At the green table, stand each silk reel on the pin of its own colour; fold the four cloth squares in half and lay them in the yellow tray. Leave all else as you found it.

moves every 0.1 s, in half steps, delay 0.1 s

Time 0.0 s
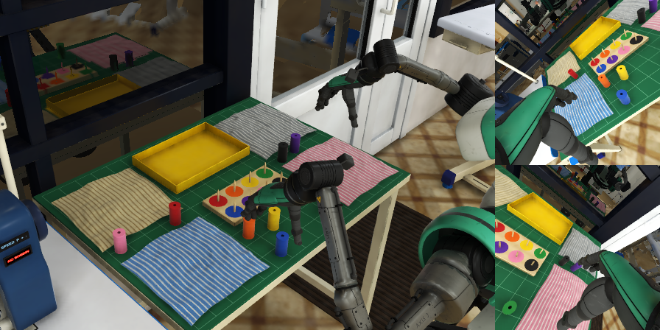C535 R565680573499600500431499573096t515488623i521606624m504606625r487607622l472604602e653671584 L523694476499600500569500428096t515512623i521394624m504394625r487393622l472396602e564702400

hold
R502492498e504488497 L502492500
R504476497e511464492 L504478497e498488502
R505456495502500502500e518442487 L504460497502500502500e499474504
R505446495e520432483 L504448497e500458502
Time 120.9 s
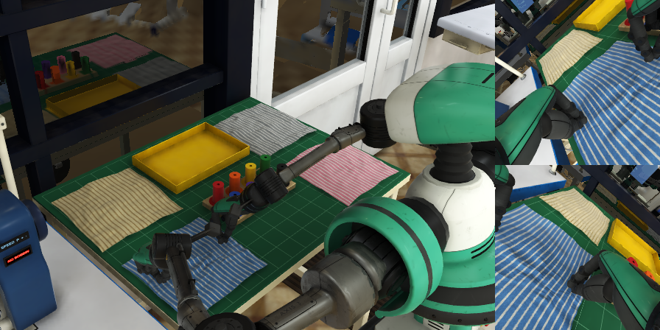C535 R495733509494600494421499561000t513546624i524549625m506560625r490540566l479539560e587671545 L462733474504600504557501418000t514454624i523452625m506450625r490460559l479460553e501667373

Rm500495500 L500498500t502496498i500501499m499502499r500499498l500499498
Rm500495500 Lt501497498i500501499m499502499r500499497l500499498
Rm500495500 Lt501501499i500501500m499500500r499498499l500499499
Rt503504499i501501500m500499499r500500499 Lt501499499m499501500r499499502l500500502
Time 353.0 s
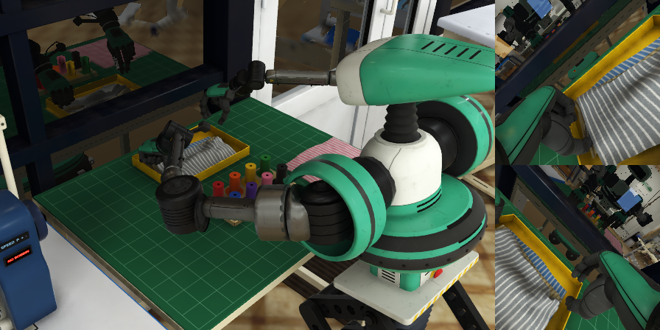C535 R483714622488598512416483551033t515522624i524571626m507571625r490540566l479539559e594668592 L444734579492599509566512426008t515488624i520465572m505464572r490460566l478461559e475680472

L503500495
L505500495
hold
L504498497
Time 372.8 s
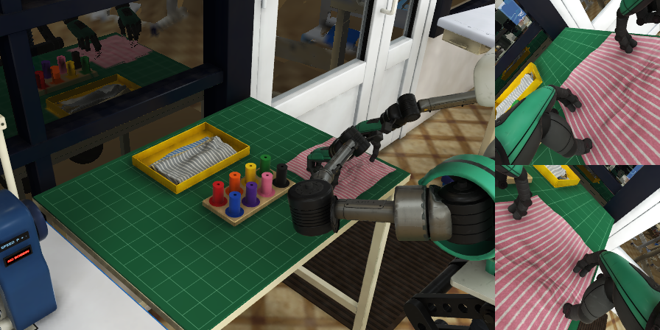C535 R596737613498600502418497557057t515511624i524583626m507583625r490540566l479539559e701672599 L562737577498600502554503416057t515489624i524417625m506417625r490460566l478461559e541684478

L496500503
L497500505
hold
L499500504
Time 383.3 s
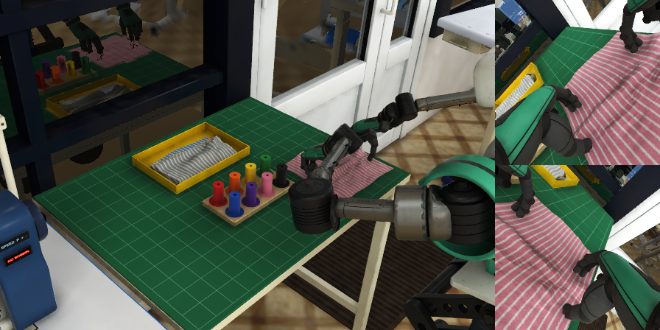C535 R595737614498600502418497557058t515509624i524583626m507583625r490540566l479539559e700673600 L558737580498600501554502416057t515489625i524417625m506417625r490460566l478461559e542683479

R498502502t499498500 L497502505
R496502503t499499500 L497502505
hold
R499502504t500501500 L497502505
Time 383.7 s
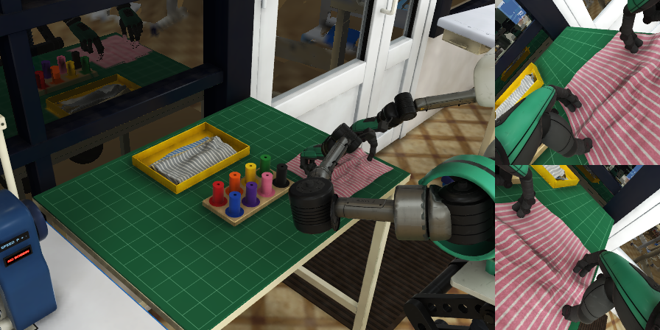C535 R594737615498600502418497557060t515508624i524583626m507583625r490540566l479539559e699673600 L557737580498600501554502416056t515489625i524417625m506417625r490460566l478461559e542683479

R499502504 L497502505
R497502505t500503501 L497502505
R497502505 L497502505
R497502505t499505500 L497502505t500496500
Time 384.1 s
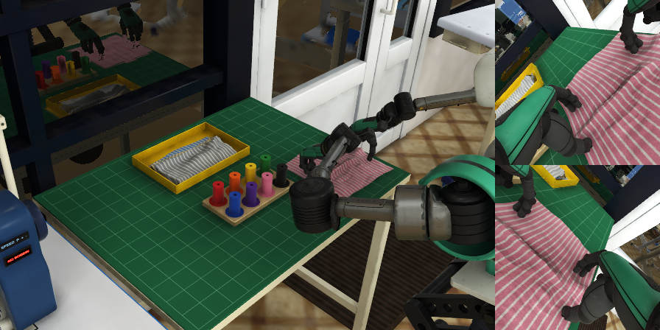C535 R594737615498600502418497557062t515506625i524583626m507583625r490540566l479539559e699673600 L557737581498600501554502416056t515488625i524417625m506417625r490460566l478461559e542683480

Rt499506500 L497502505
Rt499508500 Lt500497499
Rt499508500
Rt499509500
Lt499499500
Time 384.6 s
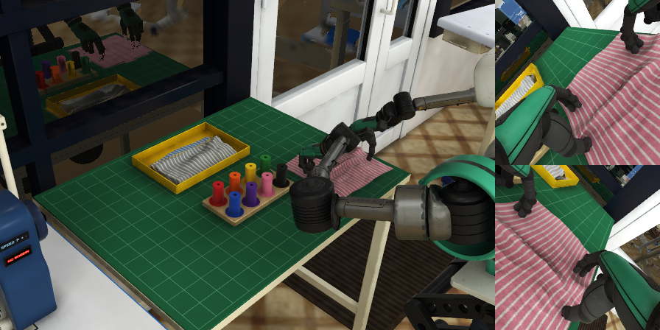C535 R593736615498600502418498557060t515508625i524583626m507583625r490540566l479539559e698673600 L556737582498600502554502416055t515487624i524417625m506417625r490460566l478461559e542683480

Rt500509499
hold
Rt500508499 Lt499500501
R498502502t500506500
Rt500505500
Rt500504500i500498500m500498500 Lt500497500i500502500m500502500
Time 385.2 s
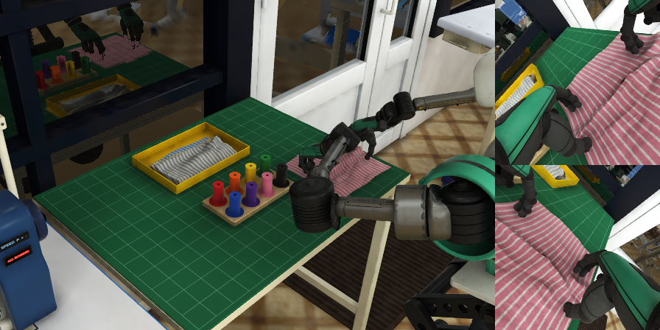C535 R593737615498600502418497557055t515513624i524583626m507582625r490540566l479539559e698673600 L557737582498600502555502416055t515487625i524417625m506417625r490460566l478461559e542683480

Rt500503500i500499500m500499500 L498502500t500498500i500501500m500501500
R498502502t501507500i500497500m500497500r500500498l500500499 L496502503t500494499i500503500m500503499r500500498l501500499
R497502505t500502500i500497500m500497500r500499500l501500500 Lt500500499i500501500m500501500r500500501l501500500e498494500
Rt501505500i500498500m500498500r500500499 L496502503t500496500i500502500m500502500r500500499
R496502503t500501500i500499500r500500501l500500501 L497502505t500499500r500500501l500500501
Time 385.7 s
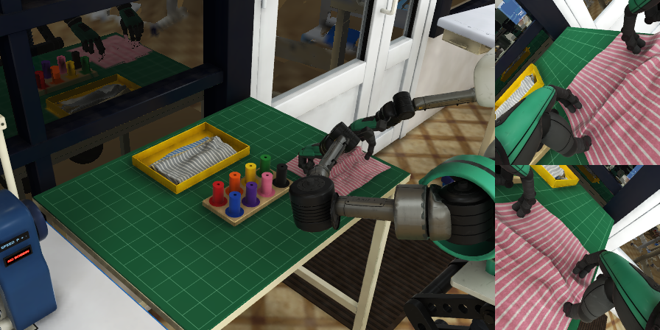C535 R593737616498600502418498557053t515512624i524580626m507579625r490540565l479539559e698673600 L556737582498600502554502416051t515486624i524419625m506419625r490460566l479461559e542683480

R496502503t500505500i500498500m500499500 Lt500496500i500502500
Rt501510499i500496499m500497499r500501498l500500498 Lt500491499i500504499m500503499r500500498l500500498
Rt501511499m500496499r500500497 L498502502t500490499i500504500m500504499r500500497
Rt500503500i500501500m500501500r500500501l500500501 Lt500501500i500499500m500500501r500500501l500500501
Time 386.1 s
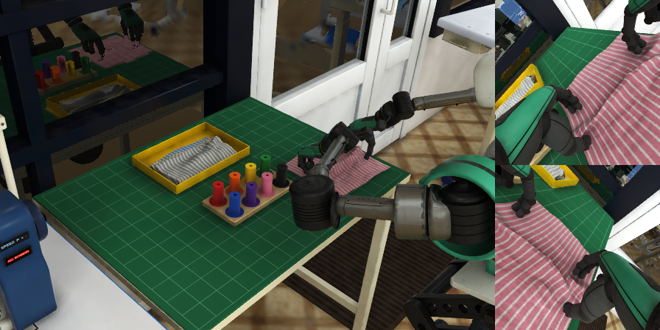C535 R593737616498600502418498557047t515514624i524576625m507577625r490541565l479539558e698673600 L556737582498600502554502416045t515483624i524423625m506422625r490460565l479461558e542682480

Rr500500502l500500502 Lm500499501r500500502l500500502
Rt500498501r500500502 Lt500505500i500498500
Rt500502500i500498500m500498500 Lt500500501i500502501m500503500
R500502502i500499500m500499500 L500502500t500499500i500501500m500502499
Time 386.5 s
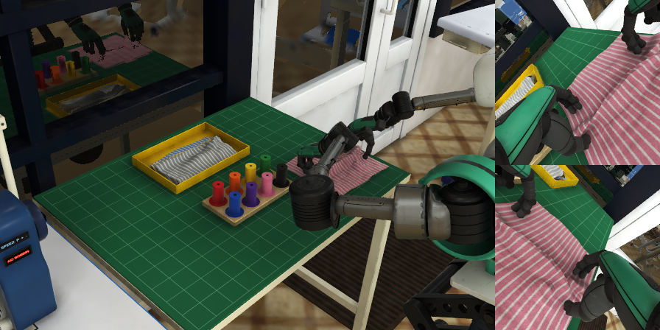C535 R593736616498600502418497557048t515515624i524578625m507578625r490540566l478539560e698673600 L556737583498600502554502416045t515483624i524422625m506422626r490460566l479461560e542682481

R498502502t500508499i500497500m500497500r500500498l501500498 L498502500t500493500i500503500m500504499r500500498l500500498
Rt500503500m500497500r499500500l501500500 L496502503t500491499i500504499m500504499r500500497l501500497
R497502505t500505500m500499500r499500500 Lr500500497
R495502505t500501500m500499500r500500501l500500501 L497502505t500501500i500501500m500499501r500500502l500500502
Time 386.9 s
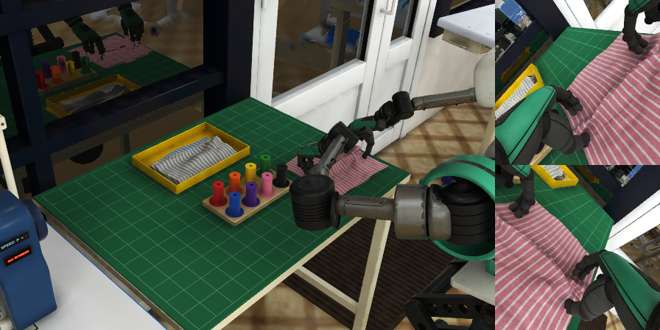C535 R593736616498600502418497557043t515517624i524575625m507575625r490540565l479539559e698673600 L555737583498600502554502416037t515478624i524426625m506427624r490460564l479461557e542682481

Rt500504500i500499500 L497502505t500505501r500500502l500500502
Rt500509499i500497500m500497500r500500498l500500498 Lt500506501r500500502
R498502502t500511499i500496500r500500497l501500497 Ll500500501
Rt500501500i500501500m500500501r500500501l500500501 Lt500505500
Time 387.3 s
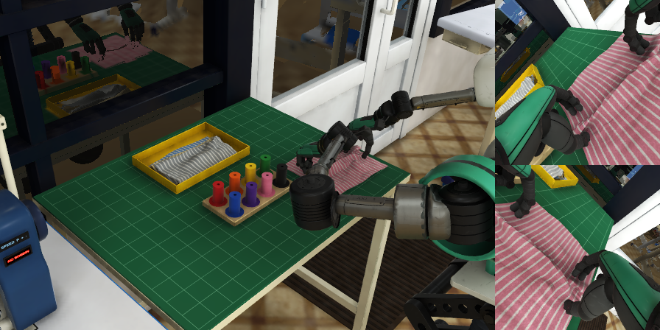C535 R592736617498600502418498557040t515518624i524573625m507574625r490540565l479539559e697673600 L555737583498600502555502416038t515479624i524426625m506425625r490460566l479461559e542682481

Rt500504500i500498500m500498500r500500501l500500501
Rt500505500i500497500r500501499l500500499
Rt500504500i500497500r500500497
Rt500506499i500498500m500498500r500500497l501501498 Lt500501501i500502500m500503500
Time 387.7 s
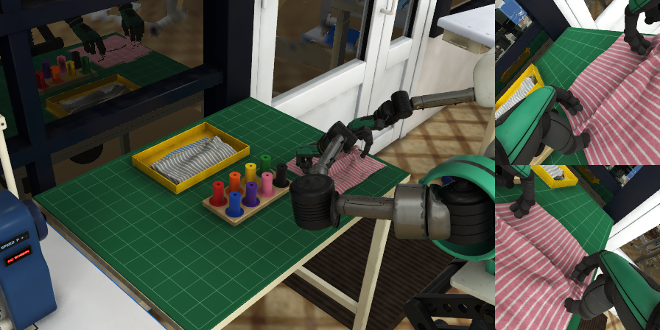C535 R592736617498600502418497557036t515520625i524570625m507571625r490541563l479539557e697673600 L555737583498600502554502416040t515481624i524426625m506425625r490460566l478461560e542682481

R498502502t500510498i500497499m500496499r500500497l501501498 L500502500t500497500i500505500m500505500
R497502505i500496499r500500497l501501498 Lt500500501i500500501m500501500
Rt500508499l500500498 L498502502t500494499i500502500m500502499r500500499l500500499
R496500503i500498500m500498500r500500497l500500498 L496502503t501490498i500504499m500504498r500500497l501500497
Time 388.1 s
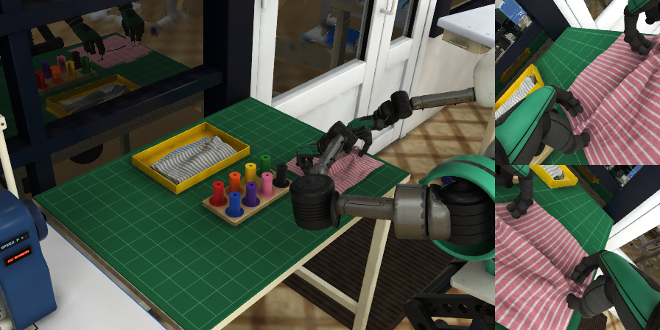C535 R592737617498600502418497557023t515529623i524566624m506568624r490540560l479540555e697673600 L555737583498600502554502416037t515480625i524428626m506428625r490460566l478461560e542682481

R496500503t500501500l500500498 L496502503
R494500503r500501498l500501498 Lt500500501i500501500m500500501r500500502l500500501
R496500503t500499501m500500501r500502500l500501500 L498500502t499502501m500499501r500500502l500500502
Rt500495501i500505501m500504501r500500504l500499503 Lt499504501m500498501r500500502
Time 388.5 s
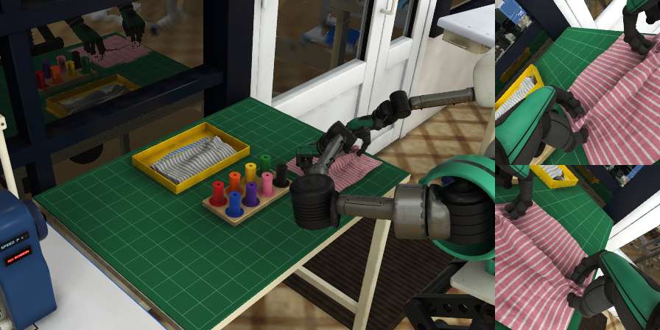C535 R591737618498600502418497557023t515528624i524565624m506566624r490541558l478541553e696673600 L554737584498600502554502416027t516473624i524431625m506431625r490460565l479461559e542682481

Rt500494501 Lt499504501i500499500
Rt500494501 Lt499504501
Rt499494501r500500502l500500502 Lt499505501
Rt499500501i500498500m500498500r500500504l501500504 Lt499500500i500502500m500502500
R500502500t500501500i500499500m500499500 L500502500t500498500i500504500m500505500
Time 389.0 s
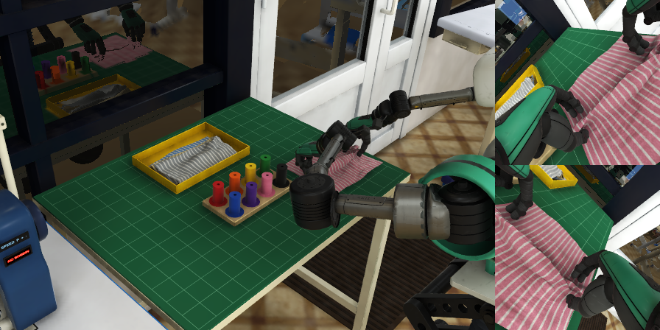C535 R591736618498600502418497557030t515525624i524570625m507570625r490541563l478540557e696673600 L554737584498600502554503416029t515474624i524430625m506430625r490460566l479461559e542682481

R500502502t500506499i500497500m500497500r500500501l501500501 L498502500t499500500i500502500m500502500
R499502504t500503500i500497500m500496500r500500501l500500501 Lt500495500i500501500m500501500r500500499
R497502505t500504499i500498499m500499499l500499500 L496502503t500499500i500501500m500501500r500500501
R495502505t499499500i500498500m500499500e494494501 Lt500498500r500499500
